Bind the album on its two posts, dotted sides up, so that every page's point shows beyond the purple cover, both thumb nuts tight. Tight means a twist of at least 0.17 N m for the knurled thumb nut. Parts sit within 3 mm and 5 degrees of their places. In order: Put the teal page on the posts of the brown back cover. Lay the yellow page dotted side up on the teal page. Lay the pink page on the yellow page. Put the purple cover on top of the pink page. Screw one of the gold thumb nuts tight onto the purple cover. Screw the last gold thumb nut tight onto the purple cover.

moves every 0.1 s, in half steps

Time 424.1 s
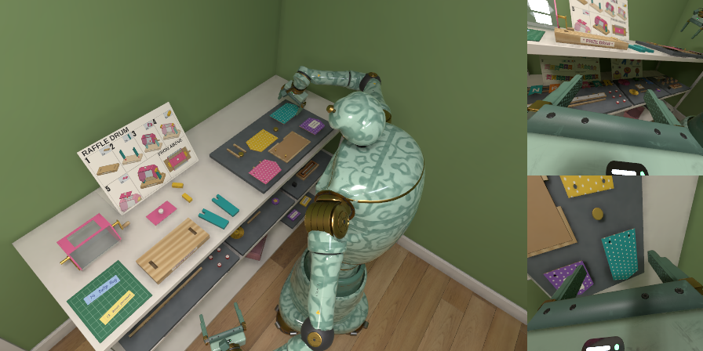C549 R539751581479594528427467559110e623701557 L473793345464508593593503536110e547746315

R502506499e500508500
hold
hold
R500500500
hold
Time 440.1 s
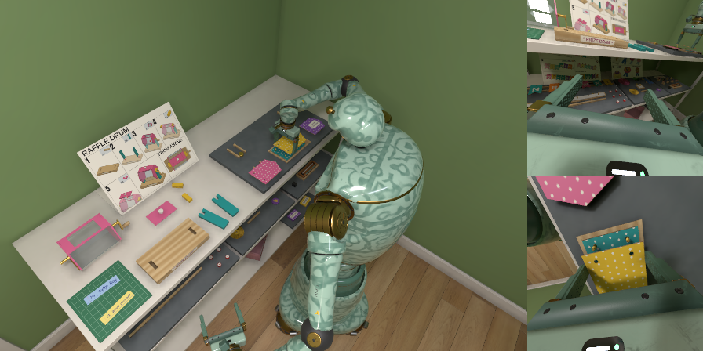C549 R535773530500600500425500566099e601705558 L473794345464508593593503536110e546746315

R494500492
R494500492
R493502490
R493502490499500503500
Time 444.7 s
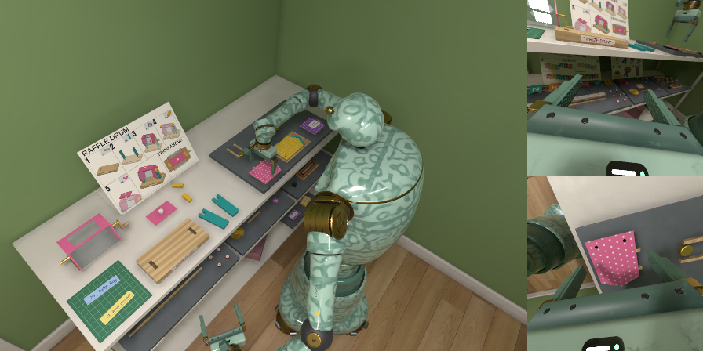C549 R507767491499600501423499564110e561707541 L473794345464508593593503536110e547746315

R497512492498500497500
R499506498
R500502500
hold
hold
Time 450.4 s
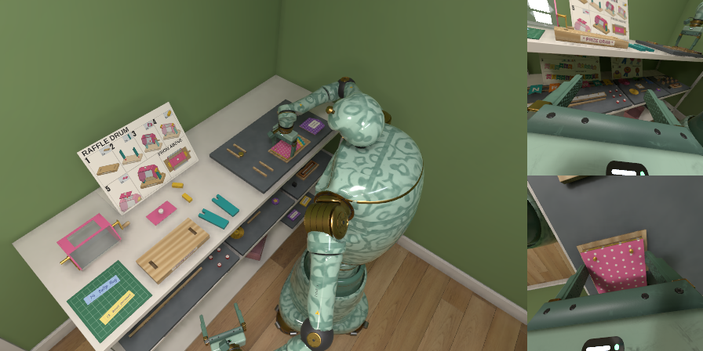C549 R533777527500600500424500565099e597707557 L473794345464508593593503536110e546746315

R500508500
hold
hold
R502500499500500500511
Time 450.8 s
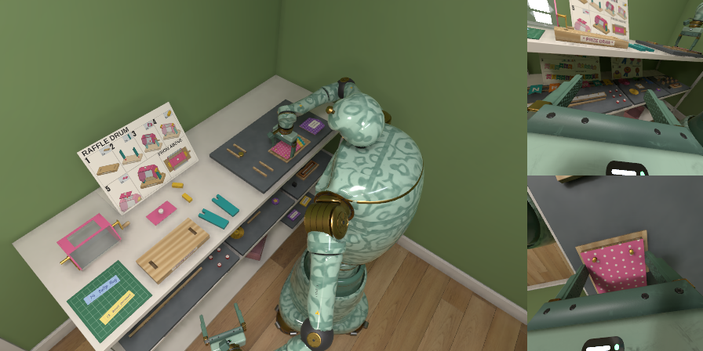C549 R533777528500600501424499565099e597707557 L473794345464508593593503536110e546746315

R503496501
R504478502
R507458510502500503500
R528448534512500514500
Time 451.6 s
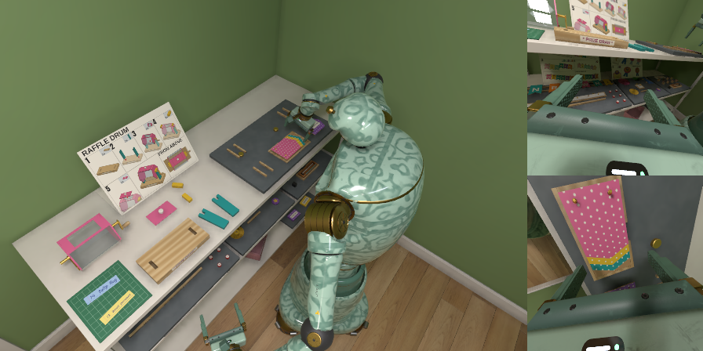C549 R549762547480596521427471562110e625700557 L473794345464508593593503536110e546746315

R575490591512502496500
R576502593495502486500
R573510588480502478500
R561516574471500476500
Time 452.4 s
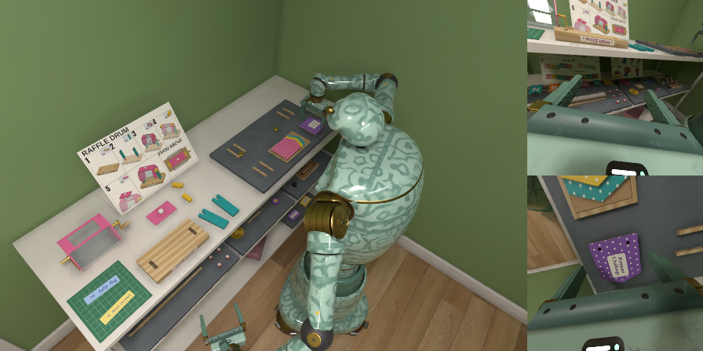C549 R571767573500600499424500565110e639698553 L473794345464508593593503536110e546746315

R501506502
hold
hold
hold
R499516498
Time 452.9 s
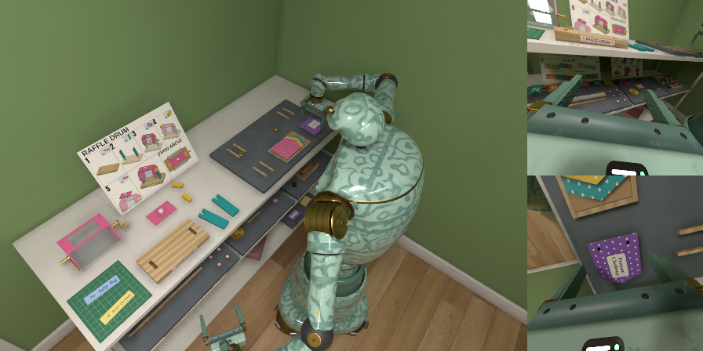C549 R571768573500600500424500565110e639698553 L473794345464508593593503536110e546746315

R498534497
R499540498501500502500
R500538500
R500526500
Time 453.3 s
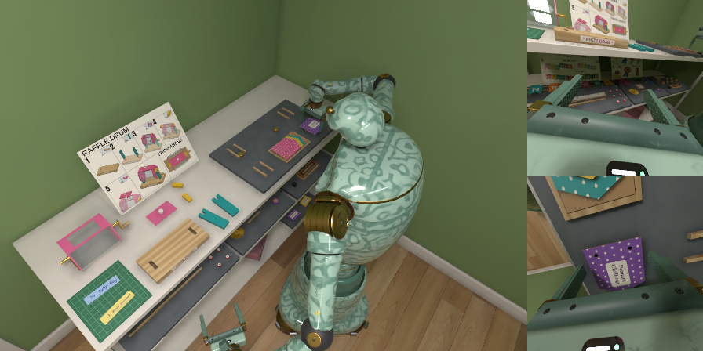C549 R570775573499600500424499565110e637699554 L473794345464508593593503536110e546746315

R499514498
hold
hold
R503500501502500499483
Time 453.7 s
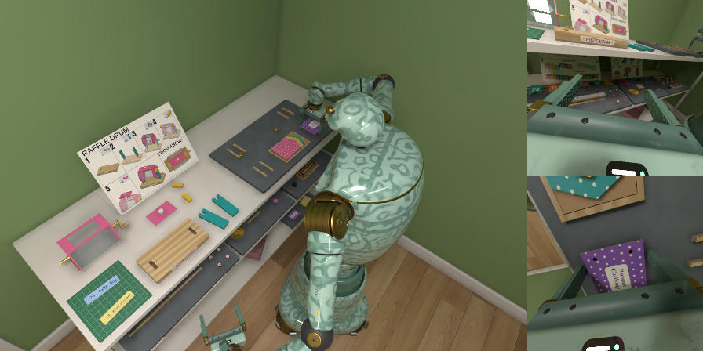C549 R570778573499600500424499565110e637700554 L473794345464508593593503536110e546746315

hold
R500500500500500500500
hold
hold
R500500500500500500492
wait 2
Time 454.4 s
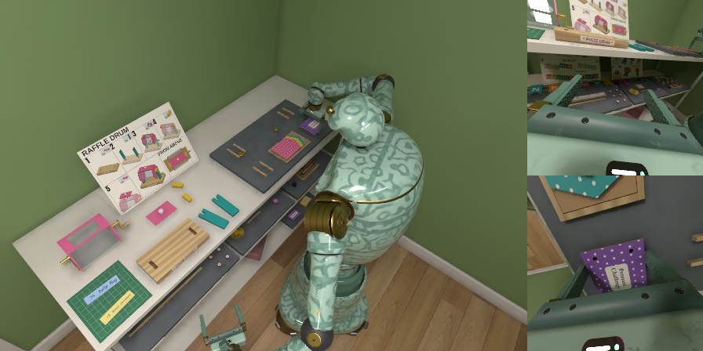C549 R570778573500600501424499565099e637700554 L473794345464508593593503536110e546746315

R497478495
R488458486
R465456456
R439464426
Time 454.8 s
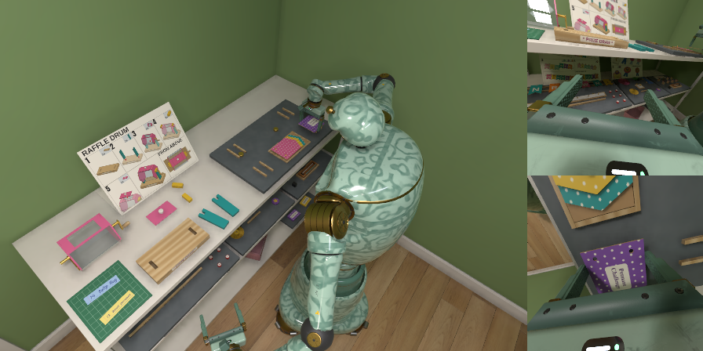C549 R567771569499600501424499565099e636699554 L473794345464508593593503536110e546746315

R425476409
R420488402e425506518
R419498400e409504516
R420502405e403510511
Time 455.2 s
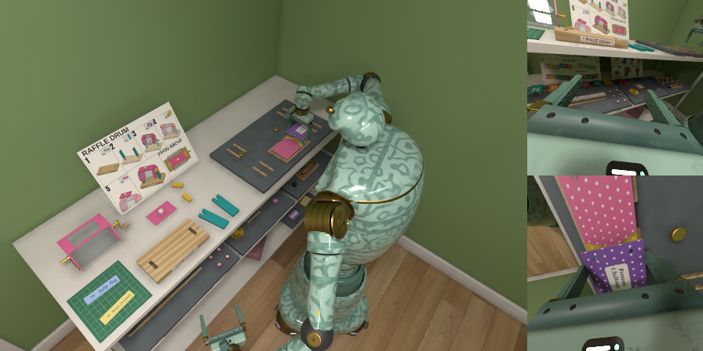C549 R549768548500600501424499565099e620701558 L473794345464508593593503536110e546746315

R431508414497500499500
R444512429
R464514455
R481516476
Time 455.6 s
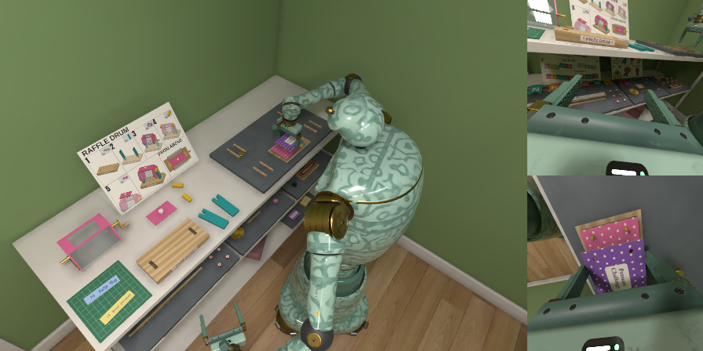C549 R537771532500600500424500565099e603704558 L473794345464508593593503536110e547746315

R493512490
R501506497
hold
R501500502
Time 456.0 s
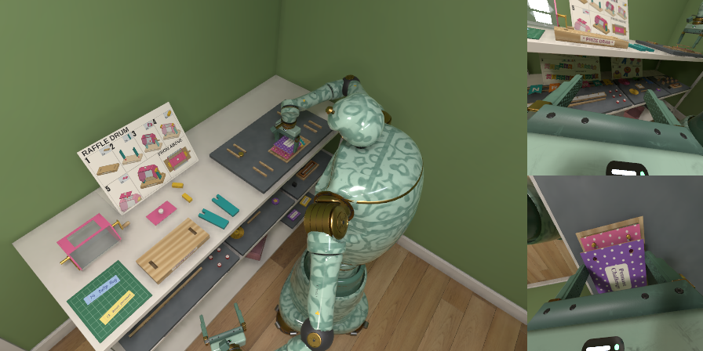C549 R536772531500600500424500565099e602705558 L473794345464508593593503536110e547746315

hold
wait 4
R499500498
R495500493
R494500492
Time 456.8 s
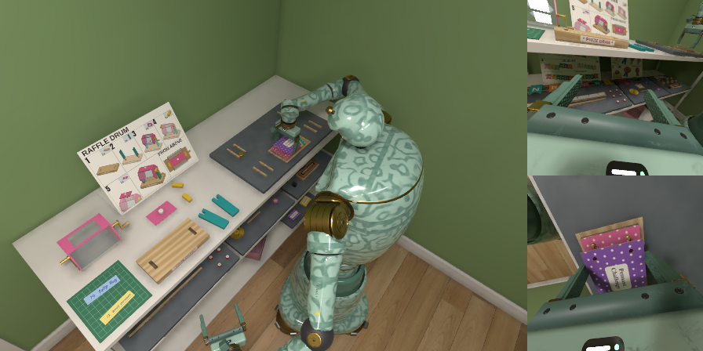C549 R535773531500600500424500565099e601705558 L473794345464508593593503536110e547746315

R493500490501500502500
R493502490
R494502492
R494502495
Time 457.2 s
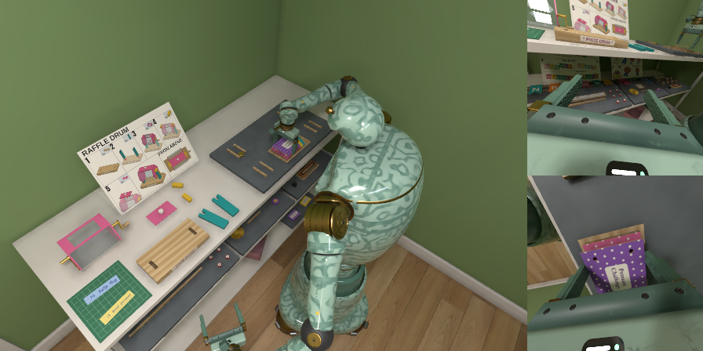C549 R534773529499600501424499565099e599706558 L473794345464508593593503536110e547746315

R494504495
R495504493
R498504497
R500506500
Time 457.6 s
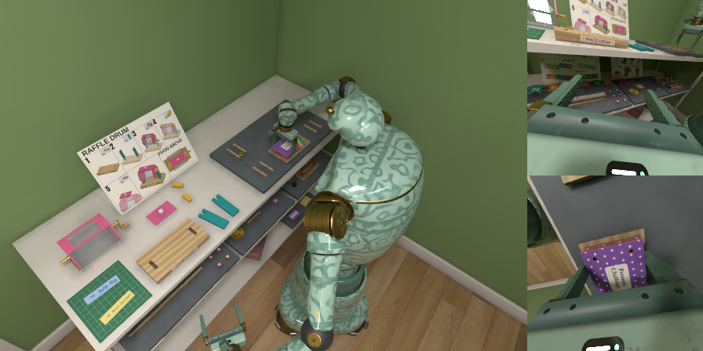C549 R533774528499600501424499565099e598706557 L473794345464508593593503536110e547746315

R502510499
R502512499
R500510500
R500506500
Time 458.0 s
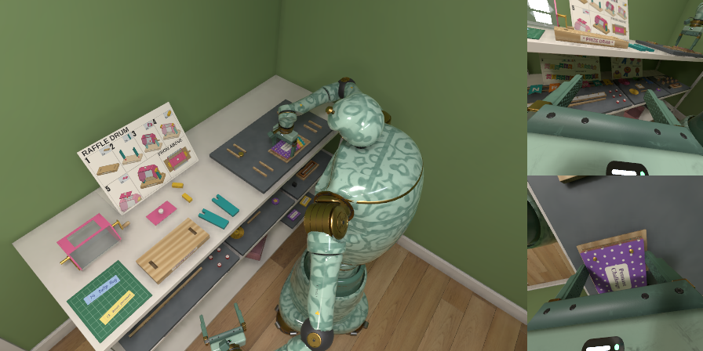C549 R533777528499600501424499565099e598708557 L473794345464508593593503536110e547746315

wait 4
R500500500
hold
hold
R500502500
hold
hold
R500500500500500500511
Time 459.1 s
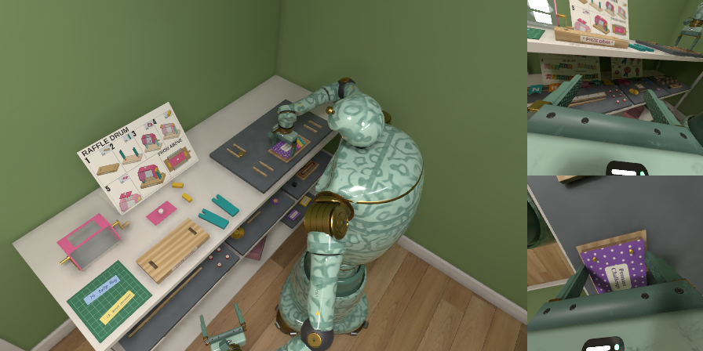C549 R533777528499600501424499565099e597708557 L473794345464508593593503536110e547746315

R501496502
R501480502
R498460508501496502500
R494450531511480512500
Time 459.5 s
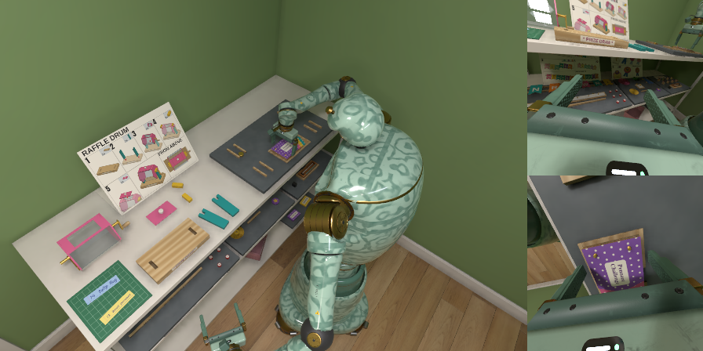C549 R533774528499600501424499565110e598706557 L473794345464508593593503536110e547746315

R491450555520462522488
R490462570526450523500
R487474577530446518476
R485484581527444508500
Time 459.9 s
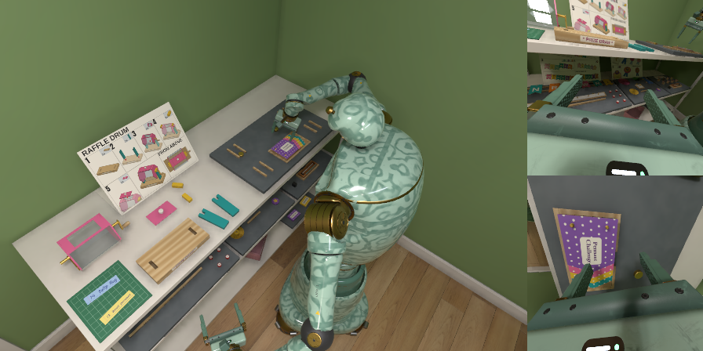C549 R530764543480597516408476532078e608701559 L473794345464508593593503536110e547746315

R486494585521442495480
R487506584506442481500
R488512578493446468488
R489518566485454467500
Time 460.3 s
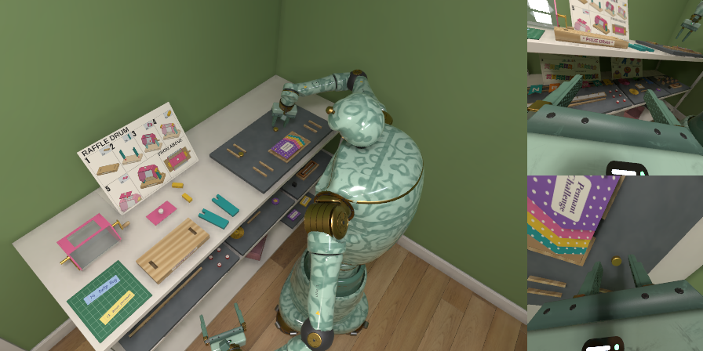C549 R527764561486598513401488489046e606698559 L473794345464508593593503536110e547746315

R491520550480464470500
R496520532485480481500
R497516517493494493500
R500512507
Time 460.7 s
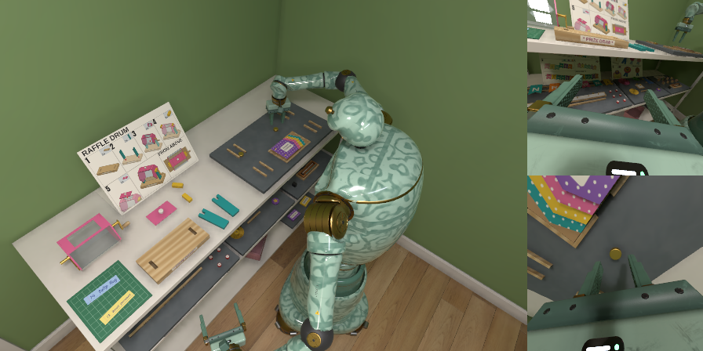C549 R526768568500600500404500473046e596699558 L473794345464508593593503536110e547746315

R501506502
hold
hold
R499510498
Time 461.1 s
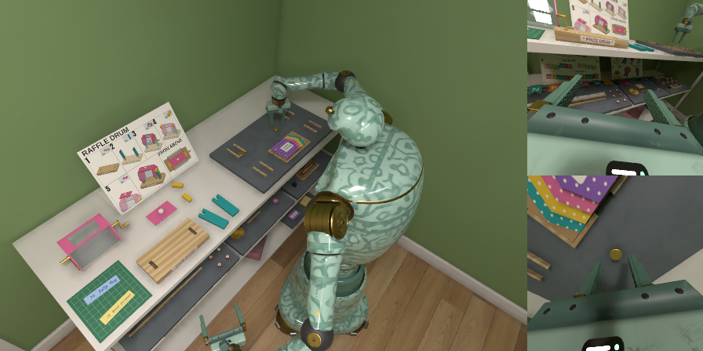C549 R526770569500600500404500473046e596699557 L473794345464508593593503536110e547746315

R501524497
R501534497
R501538497501498502500
R501532497
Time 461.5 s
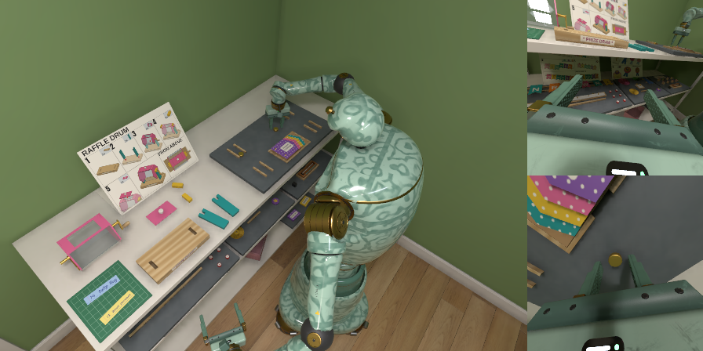C549 R525775568500600500404500473046e595703557 L473794345464508593593503536110e547746315

R502522499
R501514502
R500508500
hold
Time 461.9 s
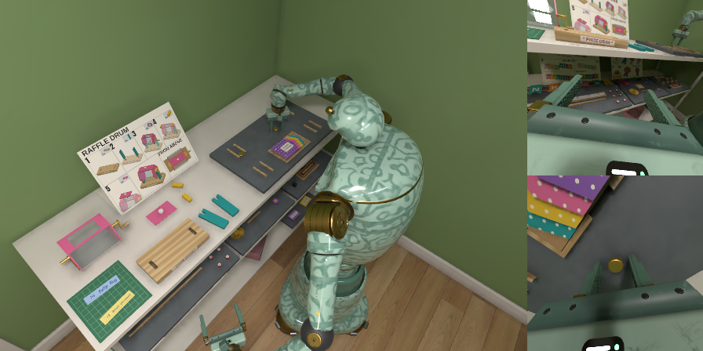C549 R526780568499600501404499472046e594704557 L473794345464508593593503536110e547746315

hold
R500502500500500500472
hold
hold
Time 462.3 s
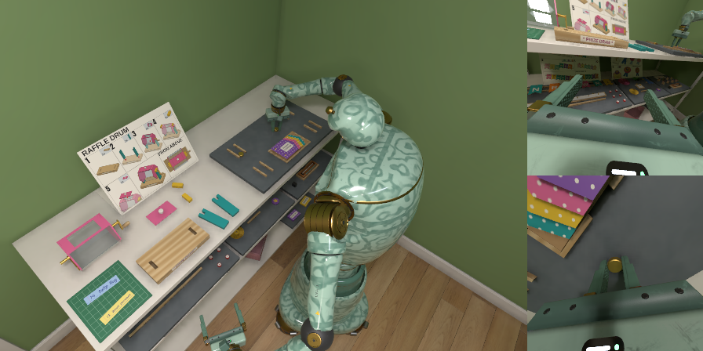C549 R526780568500600501404500472024e594704557 L473794345464508593593503536110e547746315

hold
hold
R500502500500500500493
R500502500500500500504
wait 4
R501480497
R498458489500494500500
R494448463500472500500
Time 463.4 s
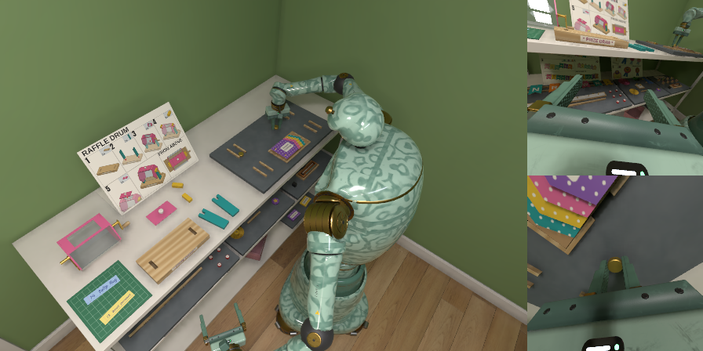C549 R525776568499600501404500470024e595702557 L473794345464508593593503536110e547746315

R491454434500448500500
R489468418500436500500
R489484413499432498500
R488494411499430498500
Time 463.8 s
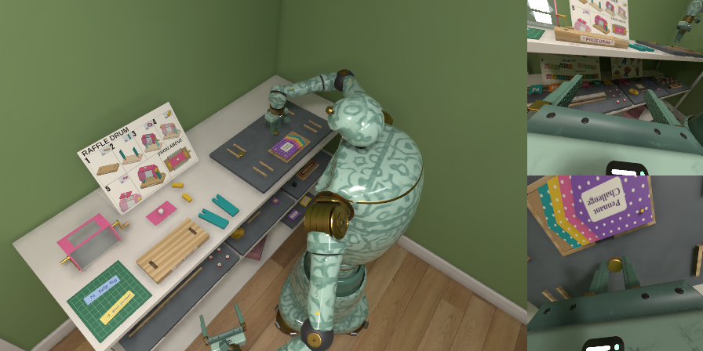C549 R523769549499600501432501427024e594698557 L473794345464508593593503536110e547746315

R486498413497430499500
R489502420498438501500
R492508432500448500500
R495512455500468500500
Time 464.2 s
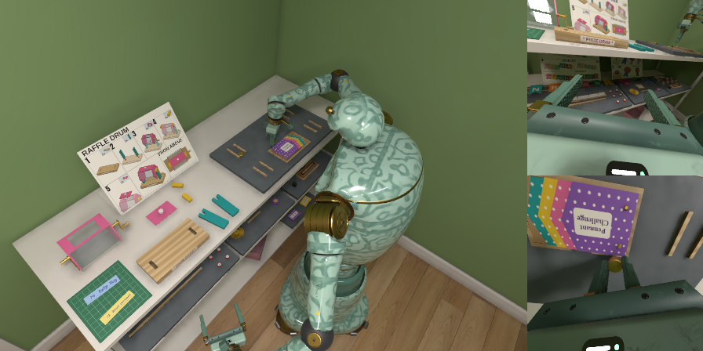C549 R520770532499600501470501405024e587697556 L473794345464508593593503536110e547746315

R497514475498486501500
R498512489
R499506498500500500500
hold
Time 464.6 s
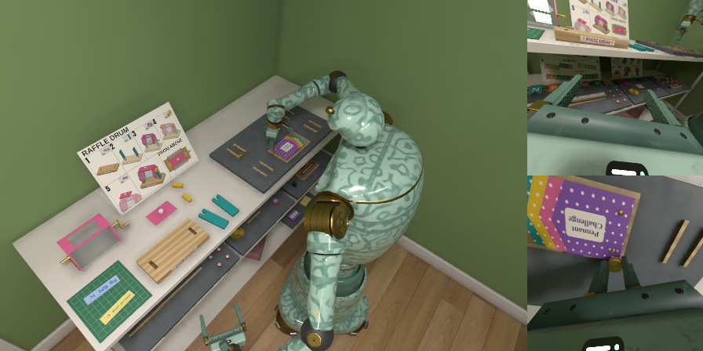C549 R520772530499600501473500404024e586698555 L473794345464508593593503536110e547746315

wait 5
R502500499
hold
hold
hold
R502500499
R506500498
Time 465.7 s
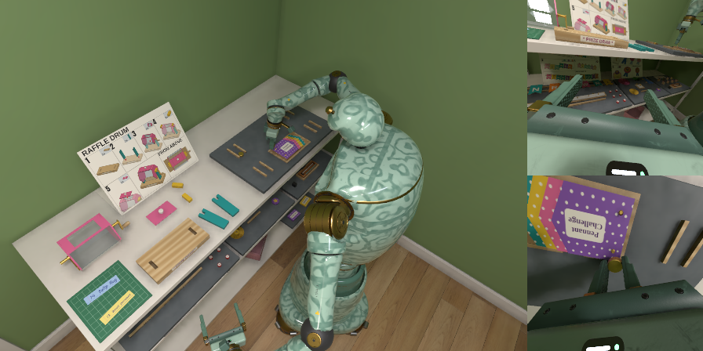C549 R520772530499600501473500404024e586698555 L473794345464508593593503536110e547746315

R511500498
R512500496
R511500495
R511500495499500498500
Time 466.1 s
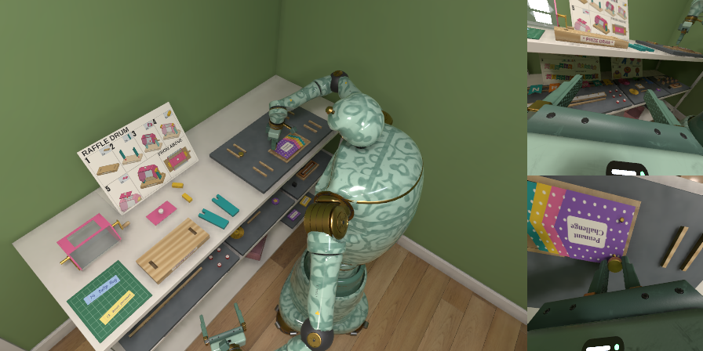C549 R522773529499600501473500404024e587699556 L473794345464508593593503536110e547746315

R512502496
R512502496
R508502497
R504502499
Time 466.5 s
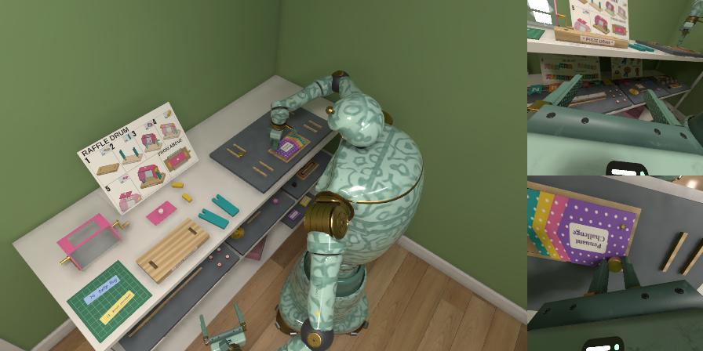C549 R524773529499600500473500404024e589699556 L473794345464508593593503536110e547746315

R502506499
R502508499
R500508500
hold
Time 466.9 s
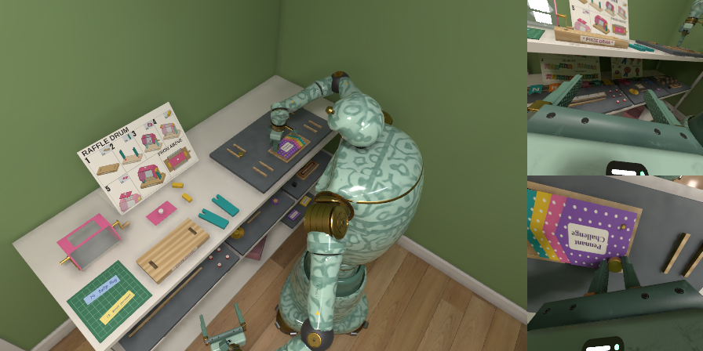C549 R524775529500600500473500404024e589699556 L473794345464508593593503536110e547746315

hold
R502500499
hold
R502500499500526500500
R502500499500574500500
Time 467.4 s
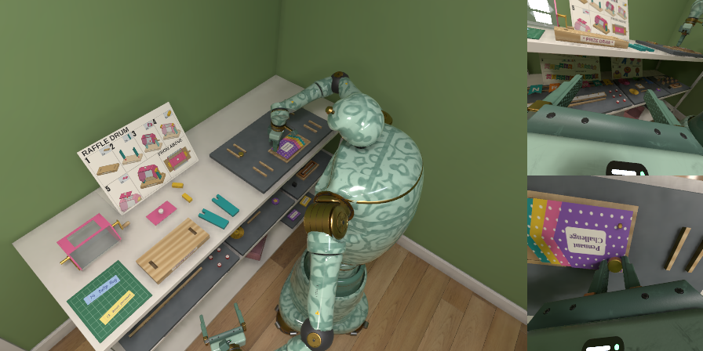C549 R524775529499600500465500406024e589700556 L473794345464508593593503536110e547746315

R502500499500606500500
R502500499500616500500
R502500499500616500500
R502500499500616500500
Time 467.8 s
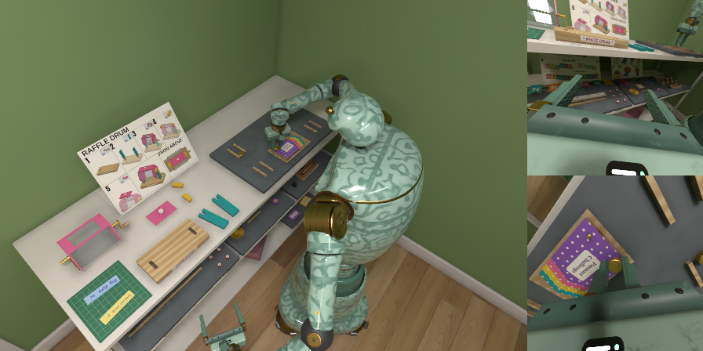C549 R524775529499600501403499474024e590704556 L473794345464508593593503536110e547746315

R502500499500616500500
R502500499500616500500
R502500499499618498500
R502500499499618498500
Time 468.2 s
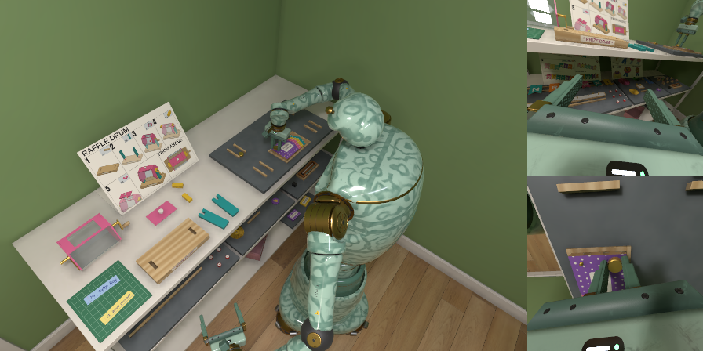C549 R524775529500600501419499559024e591708556 L473794345464508593593503536110e547746315

R502500499500616500500
R502500499500616500500
R502500499500616500500
R503500498500616500500
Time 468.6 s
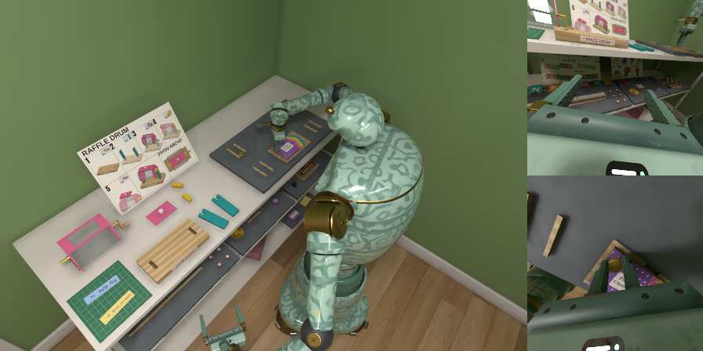C549 R524775529499600501495499600024e592713555 L473794345464508593593503536110e547746315

R503500498500616500500
R503500498499616498500
R503500498499616498500
R503500498500616500500
